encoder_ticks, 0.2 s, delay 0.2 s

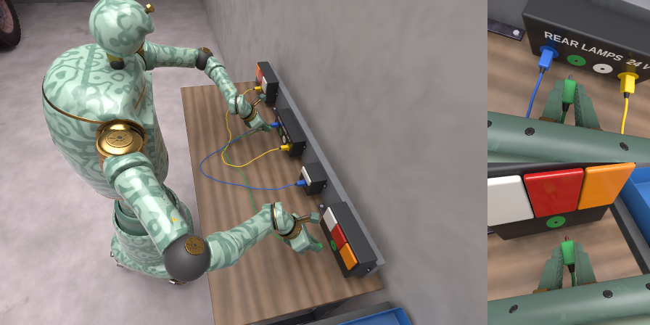R joints 88 70 -104 99 43 -54 -102, 589 -468 83, 69 -26 -67, -12 -96 25, 16. L joints 81 25 -94 100 56 -93 -63, 593 89 86, 69 6 -72, 8 -100 0, 16. Torso joints 298. Base. Camera 240 -744 886, 19 62 -76, 97 -23 6
3046,2840,861,3172,2534,1429,892,16,2975,2333,978,3183,2682,990,1334,16,298,0,0,2048

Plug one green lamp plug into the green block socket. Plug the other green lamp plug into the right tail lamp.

3044,2793,824,3077,2511,1553,805,0,2959,2326,962,3105,2620,1132,1230,0,298,0,0,2048
